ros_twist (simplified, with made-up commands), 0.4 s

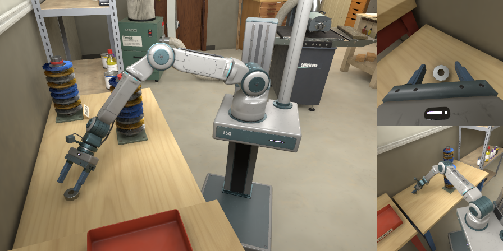R 553 -567 60, 74 -18 -64, -24 -97 0, 74. Base. Camera 1102 27 730, -82 -23 -52, -28 96 1

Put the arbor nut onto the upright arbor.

twist: {linear: {x: 0.000, y: -0.001, z: -0.083}, angular: {x: 0.00, y: 0.00, z: 0.00}}
gripper: {position: 0.074}
cmd_vel: {linear: {x: 0.000, y: 0.000}, angular: {z: 0.000}}
